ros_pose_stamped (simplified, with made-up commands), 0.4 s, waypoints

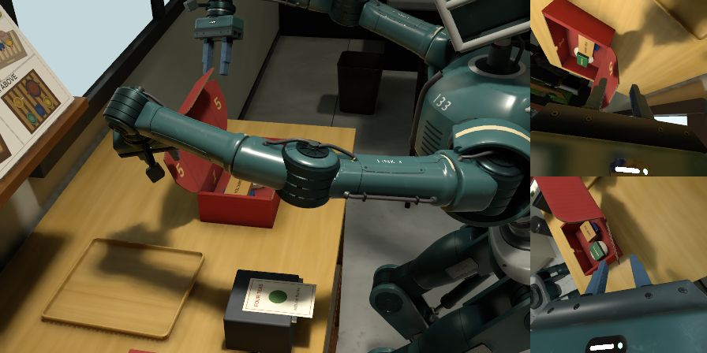R 616 -180 1009, -1 58 -82, 91 -33 -24, 39. L 626 176 998, 4 -61 -79, 97 22 -13, 41. Base. Camera 220 1124 1644, 18 -80 -57, -98 -20 -3
right_pose: {position: {x: 0.6160, y: -0.1801, z: 1.0089}, orientation: {x: -0.801, y: -0.518, z: -0.160, w: 0.256}}
right_gripper: {position: 0.0388}
left_pose: {position: {x: 0.6263, y: 0.1759, z: 0.9984}, orientation: {x: 0.574, y: 0.753, z: -0.243, w: 0.209}}
left_gripper: {position: 0.0413}
base: {forward: 0.0000, left: 0.0000, turn_left: 0.000}

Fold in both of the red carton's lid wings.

right_pose: {position: {x: 0.6086, y: -0.1611, z: 0.9853}, orientation: {x: -0.804, y: -0.510, z: -0.129, w: 0.278}}
right_gripper: {position: 0.0142}
left_pose: {position: {x: 0.6188, y: 0.1554, z: 0.9762}, orientation: {x: 0.589, y: 0.741, z: -0.264, w: 0.188}}
left_gripper: {position: 0.0138}
base: {forward: -0.0001, left: -0.0002, turn_left: 0.000}
